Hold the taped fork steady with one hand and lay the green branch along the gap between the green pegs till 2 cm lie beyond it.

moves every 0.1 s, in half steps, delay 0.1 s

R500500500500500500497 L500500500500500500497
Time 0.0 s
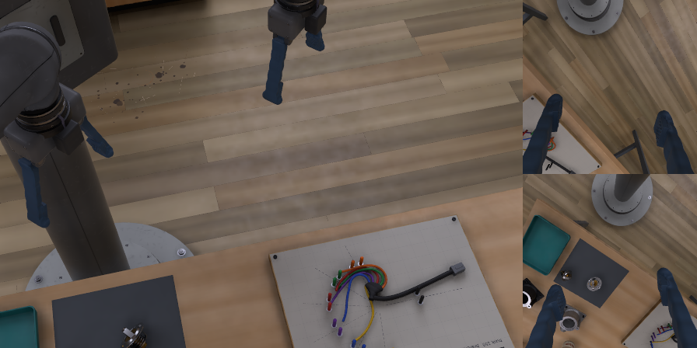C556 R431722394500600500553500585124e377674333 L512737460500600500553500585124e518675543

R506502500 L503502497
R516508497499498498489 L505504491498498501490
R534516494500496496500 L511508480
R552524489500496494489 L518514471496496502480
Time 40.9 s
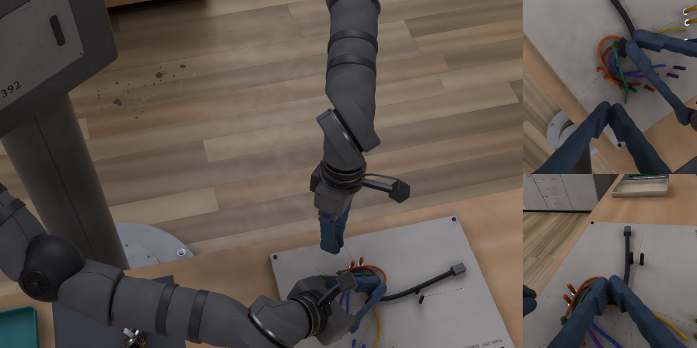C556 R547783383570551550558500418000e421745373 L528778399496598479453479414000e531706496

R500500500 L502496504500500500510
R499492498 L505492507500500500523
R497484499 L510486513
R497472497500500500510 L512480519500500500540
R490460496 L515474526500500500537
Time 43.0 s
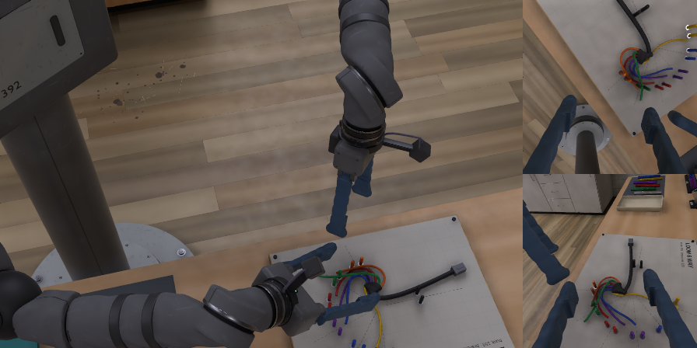C556 R534763379570552549558500418090e408747359 L535766409496598478453479414090e531700507

hold
hold
hold
hold
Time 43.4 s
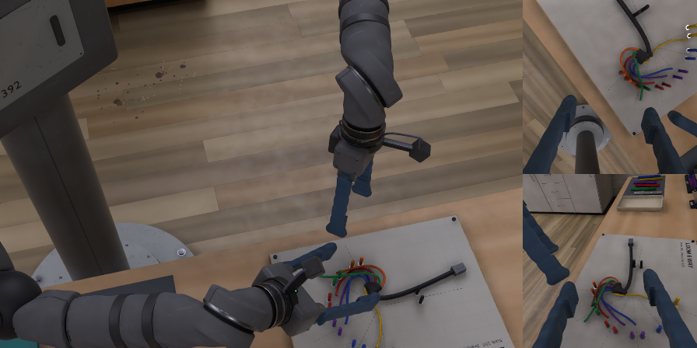C556 R534763379570552549558500418090e408747359 L535766409496598478453479414090e531700507

hold
hold
hold
hold
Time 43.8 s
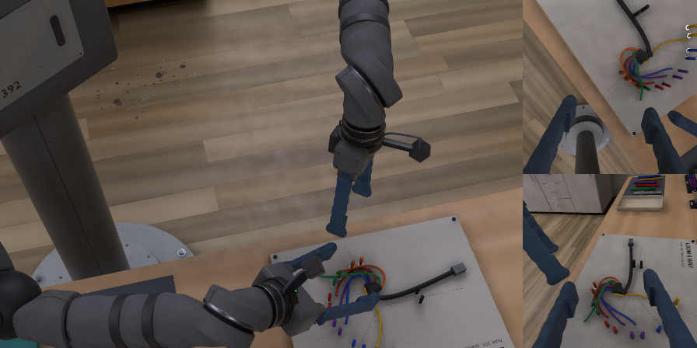C556 R534763379570552549558500418090e408747359 L535766409496598478453479414090e531700507

done
